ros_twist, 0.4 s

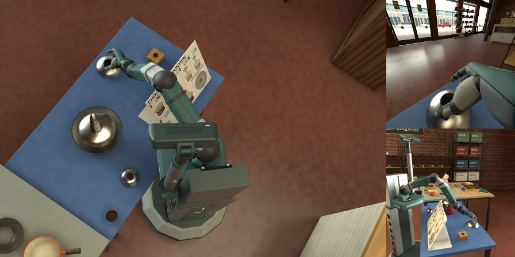R 664 389 87, 13 64 -75, 98 -19 1, 53, tips 15 0 125, 15 94 126, 6 43 74. Base. Camera -352 353 2131, 28 -17 -95, -14 -98 13

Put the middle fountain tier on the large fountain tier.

twist: {linear: {x: 0.000, y: -0.002, z: -0.006}, angular: {x: 0.02, y: 0.02, z: -0.02}}
gripper: {position: 0.050}
thumb: {thumb_x: 0.000, thumb_y: 0.010, thumb_z: 0.000}
index: {index_x: 0.000, index_y: -0.008, index_z: 0.000}
middle: {middle_x: 0.000, middle_y: 0.000, middle_z: 0.000}
cmd_vel: {linear: {x: 0.000, y: 0.000}, angular: {z: 0.000}}
